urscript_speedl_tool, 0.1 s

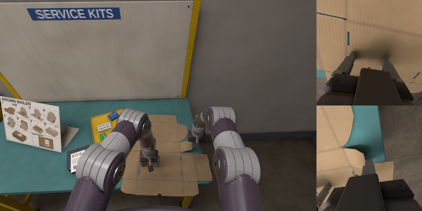R 217 838 510, 0 100 -1, 100 0 -4, 0. L -50 876 408, 0 100 -1, 100 0 -4, 80. Base. Camera 891, 0 70 72, 100 0 0

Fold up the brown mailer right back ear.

speedl(in_tool([-0.002, -0.063, -0.040, 0.00, 0.00, 0.00]), a=5) # right
rq_move(255) # right
speedl(in_tool([0.000, 0.000, 0.000, 0.00, 0.00, 0.00]), a=5) # left
rq_move(38) # left
set_base([0.000, 0.000, 0.00])
